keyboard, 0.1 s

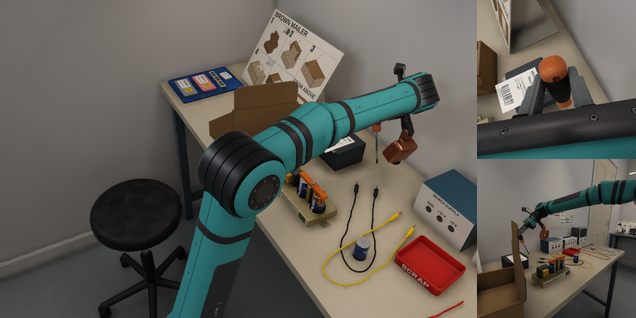R 403 703 1044, -12 68 72, 98 -5 21, 33. Base. Camera 1703, 0 65 76, 100 0 0

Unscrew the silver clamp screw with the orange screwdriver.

> d2 f3 s9 i4 e1 j1 x9
